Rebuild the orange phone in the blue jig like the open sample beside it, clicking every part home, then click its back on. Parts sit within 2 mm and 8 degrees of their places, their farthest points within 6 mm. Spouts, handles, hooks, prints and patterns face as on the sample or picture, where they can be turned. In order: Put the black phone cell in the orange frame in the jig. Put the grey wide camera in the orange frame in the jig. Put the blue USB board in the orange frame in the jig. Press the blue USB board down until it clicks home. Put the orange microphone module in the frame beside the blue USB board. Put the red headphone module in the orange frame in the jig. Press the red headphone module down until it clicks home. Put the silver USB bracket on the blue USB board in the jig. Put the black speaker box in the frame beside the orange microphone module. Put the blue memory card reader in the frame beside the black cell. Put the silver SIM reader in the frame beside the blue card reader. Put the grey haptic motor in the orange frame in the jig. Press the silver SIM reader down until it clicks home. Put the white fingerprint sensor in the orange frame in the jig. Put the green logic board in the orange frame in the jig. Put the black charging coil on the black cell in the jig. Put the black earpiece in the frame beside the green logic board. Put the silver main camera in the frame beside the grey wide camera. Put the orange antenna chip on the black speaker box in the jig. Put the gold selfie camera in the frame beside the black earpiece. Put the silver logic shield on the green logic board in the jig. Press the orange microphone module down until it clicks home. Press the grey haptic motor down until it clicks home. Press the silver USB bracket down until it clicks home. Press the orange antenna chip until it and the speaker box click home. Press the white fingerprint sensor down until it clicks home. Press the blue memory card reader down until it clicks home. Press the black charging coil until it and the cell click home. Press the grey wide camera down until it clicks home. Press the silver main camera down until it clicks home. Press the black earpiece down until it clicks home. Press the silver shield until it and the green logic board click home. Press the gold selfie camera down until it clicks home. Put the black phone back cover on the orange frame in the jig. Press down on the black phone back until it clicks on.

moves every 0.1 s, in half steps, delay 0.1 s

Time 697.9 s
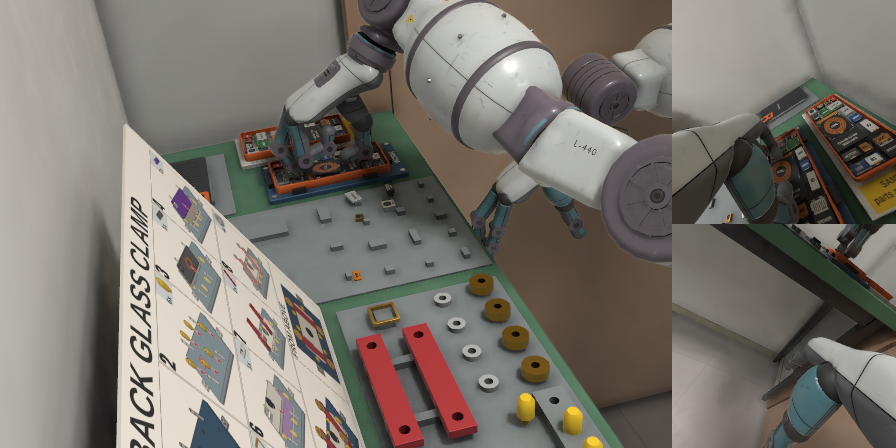C532 R561681514509600502401509496119t521486652i530630654m506630654e689617555 L486633498500600500597500525022t524472633i525412635m509446583e572603408

L498456502m500500505
L500464500m500500507
L500474500m500500506
L500482500m500500504
L500492500m500500503
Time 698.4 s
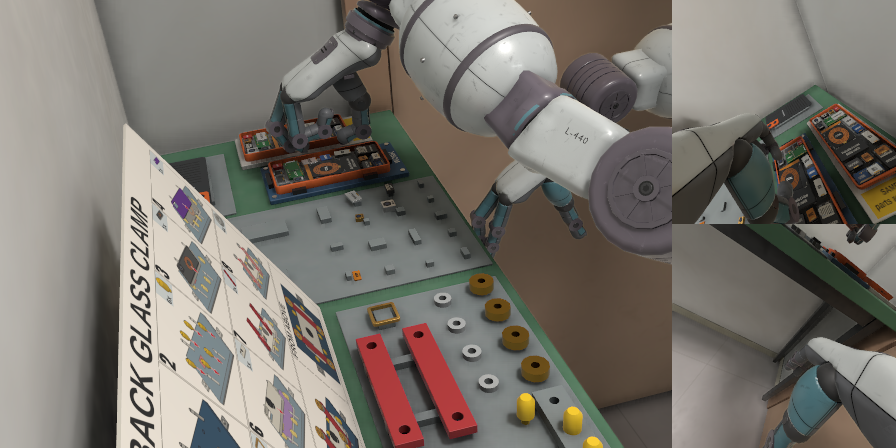C532 R561681514509600502401509496119t521486652i530630654m506630654e689617555 L486625498500600500597500525022t524472633i525412635m509446590e569601408

hold
hold
L499516496500512500500
L499534494500522500500
L497544490498524500500
